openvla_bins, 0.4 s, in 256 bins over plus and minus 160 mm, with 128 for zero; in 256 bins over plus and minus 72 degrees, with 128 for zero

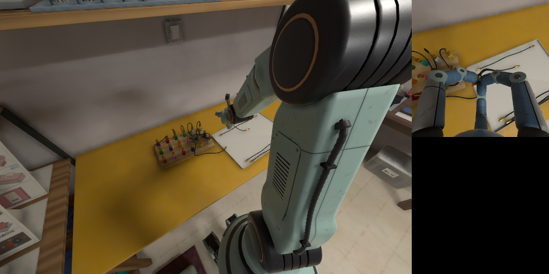R 106 -100 742, -7 -5 100, 94 34 8, 5, tips 0 -15 132, 7 6 130, -6 6 130. Base. Head -34 49. Camera 713, 0 -66 -75

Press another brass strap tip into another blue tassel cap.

89 86 103 169 113 94 0 128 128 128 129 128 129 127 127 128 128 128 128 128 128
